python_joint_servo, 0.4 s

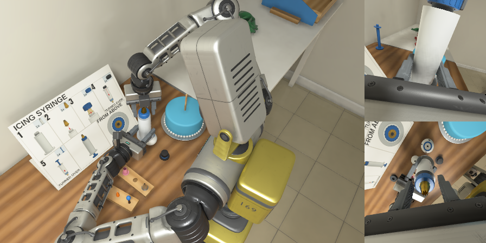R joints 140 18 -124 108 -46 68 113, 369 -59 1133, 0 -1 -100, -73 -68 0, 52. L joints 65 39 -95 105 0 25 -119, 370 -67 1026, -5 -100 -5, -100 5 0, 45. Torso joints 471. Base. Camera -20 452 1915, 26 -55 -79, -87 -50 6
right.servo_j([2.446, 0.313, -2.172, 1.882, -0.806, 1.185, 1.972])
right.gripper.move(0.052)
left.servo_j([1.131, 0.682, -1.664, 1.835, 0.001, 0.437, -2.069])
left.gripper.move(0.045)
torso.move(0.471)
base.move(0.000, 0.000, 0.000)

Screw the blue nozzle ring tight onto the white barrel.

right.servo_j([2.290, 0.397, -1.990, 1.880, -0.960, 1.320, 1.132])
left.servo_j([1.201, 0.647, -1.724, 1.766, 0.019, 0.558, -2.058])
left.gripper.move(0.035)
